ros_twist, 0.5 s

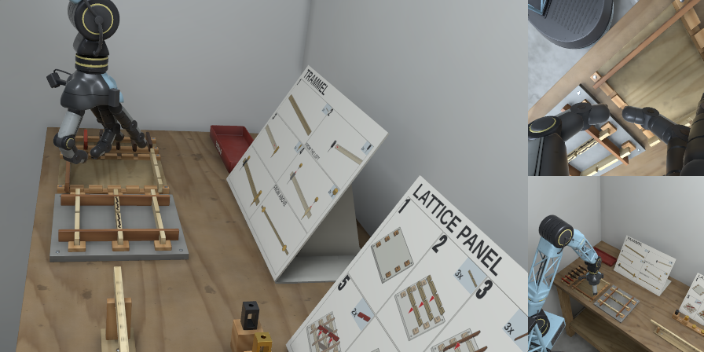R 506 -154 57, -2 -1 -100, 87 50 -2, 16, tips 0 -21 158, 30 123 159, 0 18 160, -30 124 157. Camera 115 -1386 569, 51 78 -38, 86 -50 11

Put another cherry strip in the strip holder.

twist: {linear: {x: 0.007, y: -0.088, z: 0.000}, angular: {x: 0.01, y: -0.02, z: 0.68}}
gripper: {position: 0.016}
thumb: {thumb_x: 0.000, thumb_y: 0.000, thumb_z: 0.000}
index: {index_x: 0.000, index_y: 0.000, index_z: 0.000}
middle: {middle_x: 0.000, middle_y: 0.000, middle_z: 0.000}
ring: {ring_x: 0.000, ring_y: 0.000, ring_z: 0.000}
